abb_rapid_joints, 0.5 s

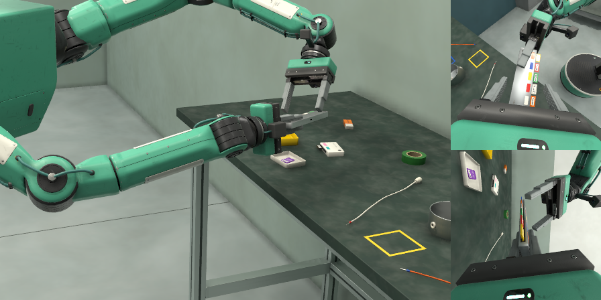R joints 59 -17 -53 55 -90 24 28, 684 374 1017, 28 96 -4, -17 9 98, 13. L joints -53 124 35 73 -17 68 -107, 664 437 1037, 16 -68 -71, -98 0 -22, 80. Torso joints 587. Camera 1418 -1087 1553, -50 79 -35, 84 54 3
T_ROB_R: MoveAbsJ [58.6,-17.0,-53.2,54.6,-90.1,24.2,28.2], vmax, fine, tool0;
T_ROB_R: g_MoveTo 12.9;
T_ROB_L: MoveAbsJ [-53.0,123.5,35.1,72.5,-17.5,68.2,-107.2], vmax, fine, tool0;
T_ROB_L: g_MoveTo 80.1;
Set_torso [586.6];

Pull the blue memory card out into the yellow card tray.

T_ROB_R: MoveAbsJ [62.7,-15.3,-58.9,55.0,-94.2,24.6,58.7], vmax, fine, tool0;
T_ROB_R: g_MoveTo 0.5;
T_ROB_L: MoveAbsJ [-41.2,119.8,26.4,84.8,-29.6,51.9,-97.3], vmax, fine, tool0;
